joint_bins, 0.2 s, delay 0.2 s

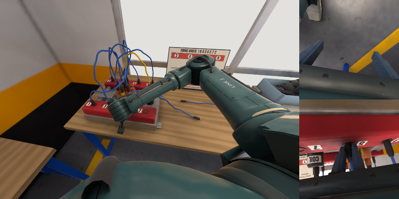R joints 90 17 -106 113 41 -91 113, 481 -39 929, 69 -12 -71, 18 98 0, 14. L joints 3 45 -95 60 -1 -14 94, 54 376 425, -1 -2 -100, 1 100 -2, 110. Torso joints 386. Base. Head -20 43. Camera 107 -28 1319, 69 -25 -68, -34 -94 0

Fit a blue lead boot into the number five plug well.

128 128 128 128 128 128 128 63 128 128 128 128 128 128 128 255 128 128 128 128 128 128
